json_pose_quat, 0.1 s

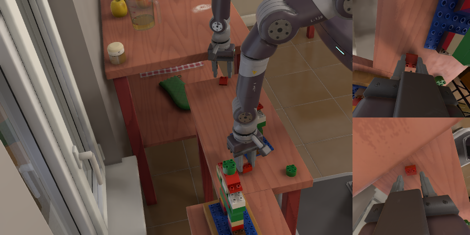R 391 -339 810, 0 0 -100, -92 39 0, 45. L 430 116 789, 0 0 -100, -98 -21 0, 30. Base. Camera 656 958 1759, -3 -75 -65, -98 15 -12
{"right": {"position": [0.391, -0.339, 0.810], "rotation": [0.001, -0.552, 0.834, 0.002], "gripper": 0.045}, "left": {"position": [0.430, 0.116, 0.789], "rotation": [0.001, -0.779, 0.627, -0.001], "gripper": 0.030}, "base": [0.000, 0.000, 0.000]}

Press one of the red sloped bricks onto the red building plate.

{"left": {"position": [0.432, 0.108, 0.822], "rotation": [0.000, -0.779, 0.628, 0.000], "gripper": 0.000}}
